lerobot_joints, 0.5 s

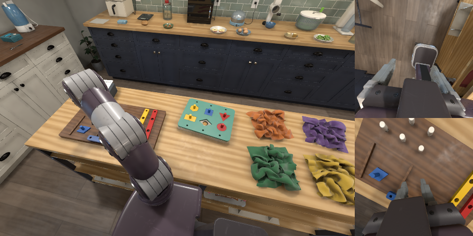R joints 34 32 25 77 -9 31 23, 477 -489 118, 17 -21 -96, -76 -65 1, 36. L joints 10 -2 18 128 0 36 -10, 317 231 186, 0 0 -100, 0 -100 0, 94. Torso joints 722. Base. Head -78 51. Camera -43 -75 752, 13 -61 -78, -98 -21 0
{"right_j1.pos": 33.8, "right_j2.pos": 31.9, "right_j3.pos": 25.1, "right_j4.pos": 77.3, "right_j5.pos": -9.1, "right_j6.pos": 30.9, "right_j7.pos": 23.2, "right_grip.pos": 38, "left_j1.pos": 9.6, "left_j2.pos": -1.8, "left_j3.pos": 17.6, "left_j4.pos": 127.9, "left_j5.pos": 0.1, "left_j6.pos": 36.3, "left_j7.pos": -9.6, "left_grip.pos": 100, "t1.pos": 722.5, "forward.pos": 0.0, "left.pos": 0.0, "turn_left.pos": 0.0, "pan.pos": -78.1, "tilt.pos": 51.3}

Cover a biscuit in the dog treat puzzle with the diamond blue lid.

{"right_j1.pos": 24.6, "right_j2.pos": 49.4, "right_j3.pos": 15.9, "right_j4.pos": 57.9, "right_j5.pos": -5.1, "right_j6.pos": 41.3, "right_j7.pos": 15.8, "right_grip.pos": 38, "left_j1.pos": 9.6, "left_j2.pos": -1.9, "left_j3.pos": 17.6, "left_j4.pos": 128.0, "left_j5.pos": 0.1, "left_j6.pos": 36.3, "left_j7.pos": -9.7, "left_grip.pos": 100, "t1.pos": 722.5, "forward.pos": 0.0, "left.pos": 0.0, "turn_left.pos": 0.0, "pan.pos": -78.0, "tilt.pos": 51.3}
